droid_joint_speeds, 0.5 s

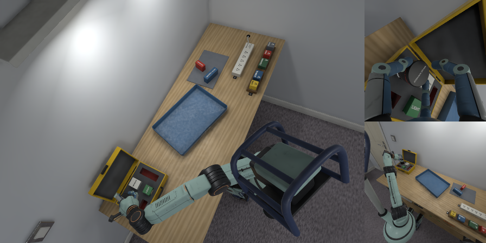R joints -54 49 42 122 -64 -42, 582 501 1003, 76 -10 -64, 20 -90 38, 51, tips 0 -38 146, 20 12 143, -34 21 147. Torso joints 145. Base. Camera 123 391 2085, 30 -33 -90, -89 -44 -14

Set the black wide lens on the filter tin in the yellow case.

[0.00, 0.01, -0.01, 0.00, 0.00, 0.00, 0.74, 0.000, -0.002, 0.002, 0.000, 0.000, 0.000, -0.001, -0.002, 0.000, 0.000, 0.000, 0.000, 0.000]
